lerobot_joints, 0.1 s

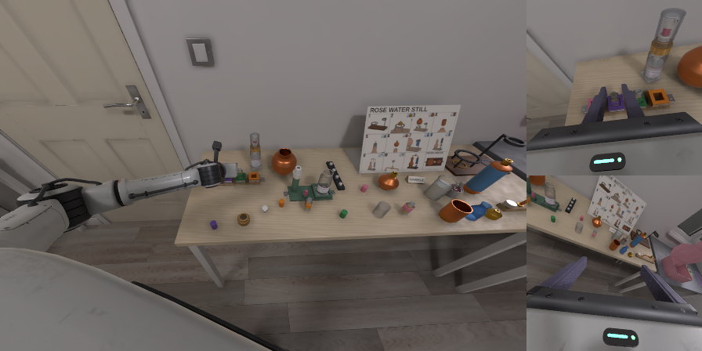R joints -26 34 76 132 -101 87 -43, 336 -514 1056, 83 1 -55, 28 -87 41, 128. L joints 42 52 -65 98 8 -64 -98, 612 363 828, 73 29 -61, 37 -93 0, 36. Torso joints 371. Base. Head 20 46. Camera 146 27 1341, 66 23 -72, 33 -94 0
{"right_j1.pos": -25.6, "right_j2.pos": 33.6, "right_j3.pos": 76.0, "right_j4.pos": 131.9, "right_j5.pos": -100.5, "right_j6.pos": 87.5, "right_j7.pos": -43.2, "right_grip.pos": 100, "left_j1.pos": 42.5, "left_j2.pos": 51.8, "left_j3.pos": -64.9, "left_j4.pos": 98.2, "left_j5.pos": 8.0, "left_j6.pos": -63.8, "left_j7.pos": -98.0, "left_grip.pos": 28, "t1.pos": 370.5, "forward.pos": 0.0, "left.pos": 0.0, "turn_left.pos": 0.0, "pan.pos": 19.5, "tilt.pos": 45.7}

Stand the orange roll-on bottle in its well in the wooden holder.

{"right_j1.pos": -25.6, "right_j2.pos": 33.6, "right_j3.pos": 76.0, "right_j4.pos": 131.9, "right_j5.pos": -100.6, "right_j6.pos": 87.4, "right_j7.pos": -43.3, "right_grip.pos": 100, "left_j1.pos": 43.7, "left_j2.pos": 50.0, "left_j3.pos": -65.1, "left_j4.pos": 102.4, "left_j5.pos": 8.2, "left_j6.pos": -69.3, "left_j7.pos": -98.6, "left_grip.pos": 36, "t1.pos": 370.4, "forward.pos": 0.1, "left.pos": 0.0, "turn_left.pos": 0.0, "pan.pos": 19.5, "tilt.pos": 45.7}
